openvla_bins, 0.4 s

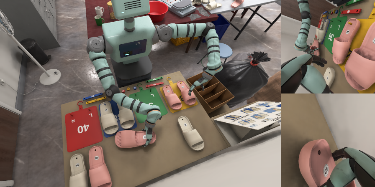R 21 285 846, -43 51 74, 10 85 -53, 81, tips 13 -12 103, 18 86 104, 4 87 105. L 390 -11 920, 12 80 59, 94 -28 18, 81, tips 13 15 101, 18 -93 102, 4 -94 103. Base. Camera 1715, 0 -50 -86

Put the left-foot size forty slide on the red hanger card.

104 96 93 128 113 103 222 128 128 128 128 128 128 128 128 128 128 128 128 128 128 128 255 128 128 128 128 128 128 128 128 128 128 128 128
